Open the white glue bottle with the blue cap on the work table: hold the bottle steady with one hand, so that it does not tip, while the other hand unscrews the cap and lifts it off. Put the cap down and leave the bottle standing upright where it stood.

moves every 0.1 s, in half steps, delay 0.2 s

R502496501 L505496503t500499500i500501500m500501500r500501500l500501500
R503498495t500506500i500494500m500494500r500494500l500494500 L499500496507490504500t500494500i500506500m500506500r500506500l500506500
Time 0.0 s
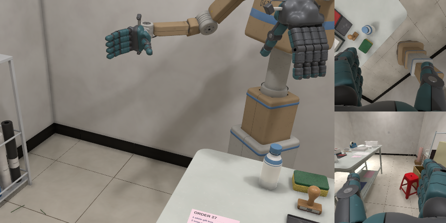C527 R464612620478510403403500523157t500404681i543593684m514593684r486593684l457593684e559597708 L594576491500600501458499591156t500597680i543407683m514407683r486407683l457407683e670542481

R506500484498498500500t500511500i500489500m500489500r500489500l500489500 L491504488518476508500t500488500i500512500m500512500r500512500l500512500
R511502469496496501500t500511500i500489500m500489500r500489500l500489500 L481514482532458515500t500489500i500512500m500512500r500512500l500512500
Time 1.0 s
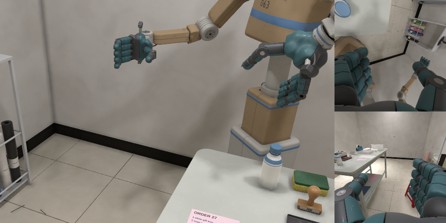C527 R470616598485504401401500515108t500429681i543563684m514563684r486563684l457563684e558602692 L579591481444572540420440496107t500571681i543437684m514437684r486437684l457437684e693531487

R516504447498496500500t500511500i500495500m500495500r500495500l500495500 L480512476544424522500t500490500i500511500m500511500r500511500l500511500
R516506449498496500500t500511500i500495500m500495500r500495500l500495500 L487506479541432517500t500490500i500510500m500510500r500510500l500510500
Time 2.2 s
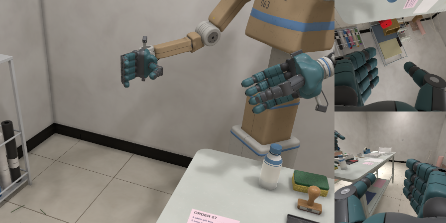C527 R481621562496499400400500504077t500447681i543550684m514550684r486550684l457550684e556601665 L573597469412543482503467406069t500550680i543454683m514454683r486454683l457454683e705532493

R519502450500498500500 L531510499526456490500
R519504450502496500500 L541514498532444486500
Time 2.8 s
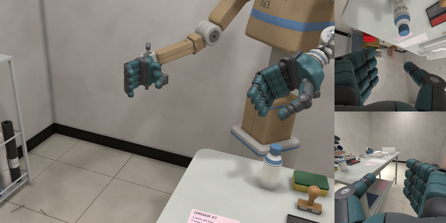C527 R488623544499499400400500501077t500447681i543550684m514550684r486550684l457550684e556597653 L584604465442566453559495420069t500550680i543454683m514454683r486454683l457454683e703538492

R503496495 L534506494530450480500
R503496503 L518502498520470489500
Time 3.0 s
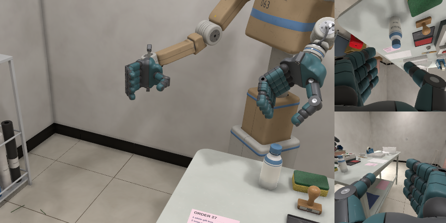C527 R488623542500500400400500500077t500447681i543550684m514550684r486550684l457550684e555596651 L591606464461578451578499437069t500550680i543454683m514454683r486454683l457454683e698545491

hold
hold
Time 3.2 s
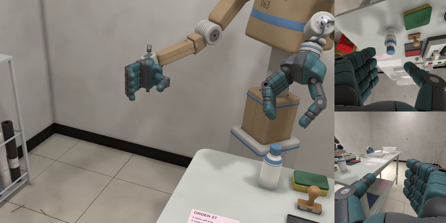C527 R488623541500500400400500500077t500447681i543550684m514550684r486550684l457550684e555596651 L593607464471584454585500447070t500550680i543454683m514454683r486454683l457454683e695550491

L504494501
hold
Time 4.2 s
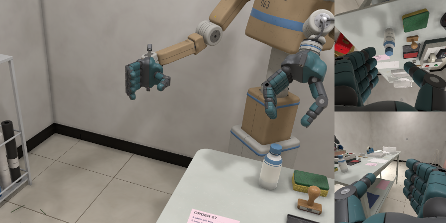C527 R489623542500500400400500500077t500447681i543550684m514550684r486550684l457550684e556597651 L593607464471584453585500448070t500550680i543454683m514454683r486454683l457454683e695549490

L500504500t500495500i500505500m500505500r500505500l500505500
L497516497
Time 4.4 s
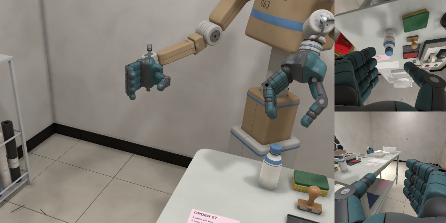C527 R489623542500500400400500500077t500447681i543550684m514550684r486550684l457550684e556597651 L593607463471584454585500448070t500550680i543454683m514454683r486454683l457454683e695549490

L494530491t500495500i500505500m500505500r500505500l500505500
L489544488t500495500i500505500m500505500r500505500l500505500
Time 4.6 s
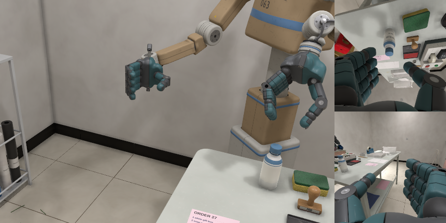C527 R489623542500500400400500500077t500447681i543550684m514550684r486550684l457550684e556597651 L592609463471584454585500448064t500547680i543457683m514457683r486457683l457457683e694554491

L484552485t500495500i500505500m500505500r500505500l500505500
L483554481t500495500i500505500m500505500r500505500l500505500
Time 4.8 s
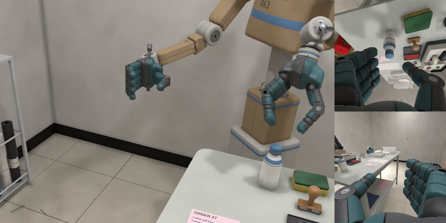C527 R489623542500500400400500500077t500447681i543550684m514550684r486550684l457550684e556597651 L591614461472584454585500448059t500545680i543459683m514459683r486459683l457459683e693563495

L486548483t500495500i500505500m500505500r500505500l500505500
L488538484t500495500i500505500m500505500r500505500l500505500
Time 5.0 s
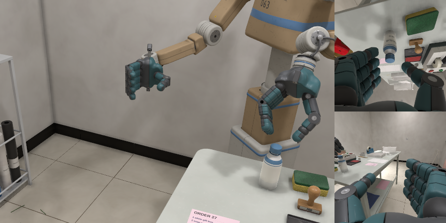C527 R489623542500500400400500500077t500447681i543550684m514550684r486550684l457550684e556597651 L589621459472584454585500448054t500543680i543462683m514462683r486462683l457462683e690573499

L491528488t500495500i500505500m500505500r500505500l500505500
L494518491t500495500i500505500m500505500r500505500l500505500
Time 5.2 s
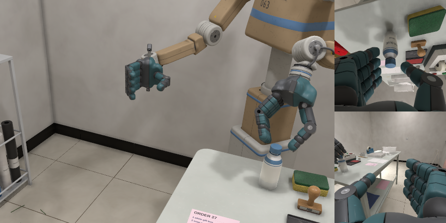C527 R489623542500500400400500500077t500447681i543550684m514550684r486550684l457550684e556597651 L587626457472584454585500448049t500540681i543465683m514465683r486465683l457465683e687579501

L497508495t500495500i500505500m500505500r500505500l500505500
L500500500500502500500t500495500i500505500m500505500r500505500l500505500
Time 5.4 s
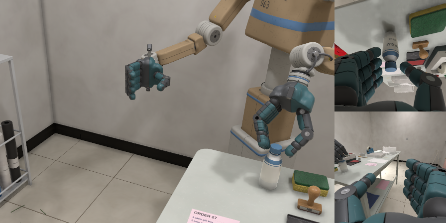C527 R489623542500500400400500500077t500447681i543550684m514550684r486550684l457550684e556597651 L587628455472584453585500448043t500538681i543468683m514468683r486468683l457468683e686581503

Lt500495500i500505500m500505500r500505500l500505500
Lt500495500i500505500m500505500r500505500l500505500
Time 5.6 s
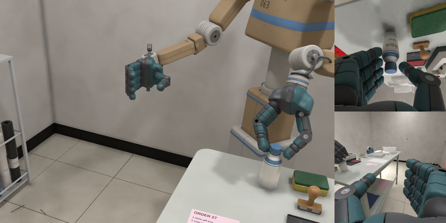C527 R489623542500500400400500500077t500447681i543550684m514550684r486550684l457550684e556597651 L586629455472584454585500447038t500535681i543471683m514471683r486471683l457471683e686582503

Lt500495500i500505500m500505500r500505500l500505500
Lt500495500i500504500m500504500r500504500l500504500
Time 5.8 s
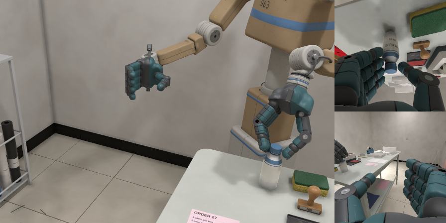C527 R489623542500500400400500500077t500447681i543550684m514550684r486550684l457550684e556597651 L586629455471584454585500447032t500533681i543474683m514474683r486474683l457474683e686582503

Lt500495500i500504500m500504500r500504500l500504500
Lt500498500i500504500m500504500r500504500l500504500
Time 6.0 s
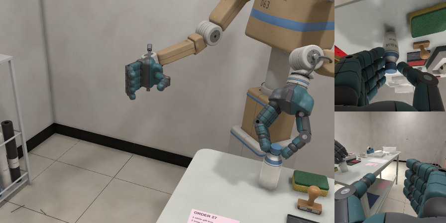C527 R489623542500500400400500500077t500447681i543550684m514550684r486550684l457550684e556597651 L586629455471584454585500447027t500530680i543477683m514477683r486477683l457477683e686582503

Lt500500499i500505500m500499500r500499500l500505500
Li500505500m500499500l500505500
Li500505500l500505500
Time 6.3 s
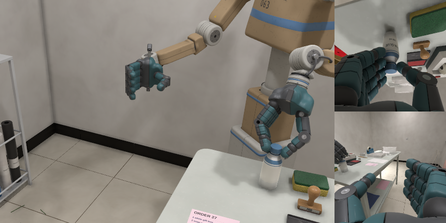C527 R489623542500500400400500500077t500447681i543550684m514550684r486550684l457550684e556597651 L586629455471584454585500447024t500530681i543479684m514479684r486479684l457479684e686581503

Lt500499500r500498500
Lt500500501i500505500l500505500
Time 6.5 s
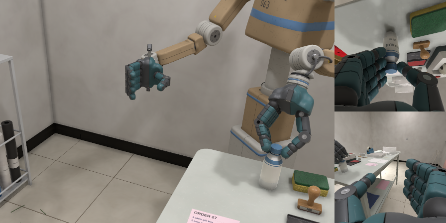C527 R489623542500500400400500500077t500447681i543550684m514550684r486550684l457550684e556597651 L586629455471584454585500447025t500531680i543479684m514479684r486479684l457479684e686581503

hold
Li500505500l500506500
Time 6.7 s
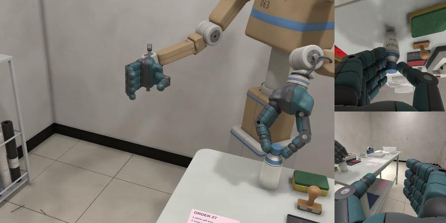C527 R489623542500500400400500500077t500447681i543550684m514550684r486550684l457550684e556597651 L586629455471584454585500447025t500531680i543480684m514480684r486480684l457480684e686581503

Lt500499500i500506500
Lt500492497i500503499m500503499r500503499l500503499
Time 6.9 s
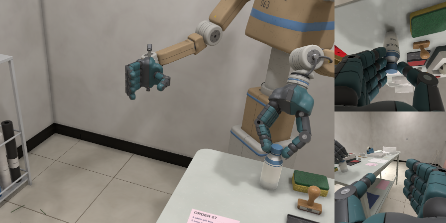C527 R489623542500500400400500500077t500447681i543550684m514550684r486550684l457550684e556597651 L586629455471584454585500447025t500532681i543480684m514480684r486480684l457480684e686581503

Lt500482494i500507498m500507498r500507498l500507498
Lt500474490i500511496m500510496r500510496l500511496
